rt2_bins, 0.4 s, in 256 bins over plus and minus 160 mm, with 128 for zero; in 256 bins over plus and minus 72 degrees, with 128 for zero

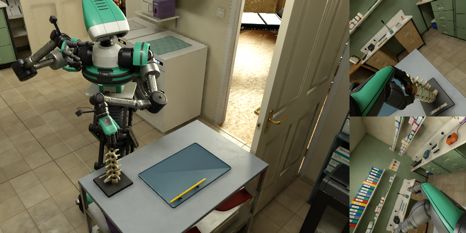R 512 45 701, 27 96 10, 94 -24 -24, 96, tips 15 -12 123, 21 106 124, 4 106 125, -13 107 122, -28 104 102. L 534 112 248, -1 0 -100, -73 -69 1, 19, tips 15 -27 124, 24 -62 126, 6 -61 125, -10 -40 63, -21 -39 57. Base. Camera 1652 445 1190, -83 -2 -56, -6 100 5

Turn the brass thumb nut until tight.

0 128 128 128 128 128 128 0 128 128 128 128 128 128 128 128 128 128 128 128 128 128 128 129 128 127 128 127 68 243 128 130 129 128 128 128 128 127 129 128 128 125 128 128 125 128 128 128
